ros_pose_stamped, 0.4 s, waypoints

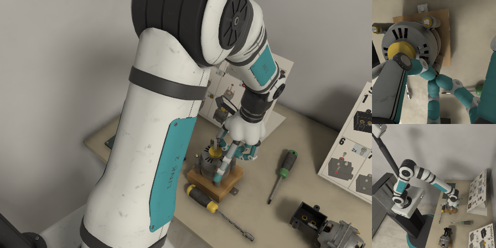R 474 191 122, -19 13 -97, 62 -76 -21, 4, tips 0 -10 134, 111 -36 130, 6 9 134, -6 7 134, -109 -35 132. Base. Camera 70 -178 817, 39 57 -73, 79 -61 -6
pose: {position: {x: 0.4745, y: 0.1912, z: 0.1221}, orientation: {x: -0.935, y: -0.336, z: 0.067, w: 0.091}}
gripper: {position: 0.0041}
thumb: {thumb_x: 0.0000, thumb_y: -0.0098, thumb_z: 0.1337}
index: {index_x: 0.1114, index_y: -0.0363, index_z: 0.1303}
middle: {middle_x: 0.0062, middle_y: 0.0088, middle_z: 0.1336}
ring: {ring_x: -0.0060, ring_y: 0.0075, ring_z: 0.1339}
little: {little_x: -0.1094, little_y: -0.0353, little_z: 0.1324}
base: {forward: 0.0000, left: 0.0000, turn_left: 0.000}

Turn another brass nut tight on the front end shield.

pose: {position: {x: 0.4743, y: 0.1919, z: 0.1213}, orientation: {x: -0.946, y: -0.304, z: 0.069, w: 0.089}}
gripper: {position: 0.0044}
thumb: {thumb_x: 0.0000, thumb_y: 0.0110, thumb_z: 0.1136}
index: {index_x: 0.1012, index_y: -0.0329, index_z: 0.1388}
middle: {middle_x: -0.0057, middle_y: -0.0083, middle_z: 0.1155}
ring: {ring_x: 0.0060, ring_y: -0.0076, ring_z: 0.1158}
little: {little_x: -0.1016, little_y: -0.0328, little_z: 0.1393}
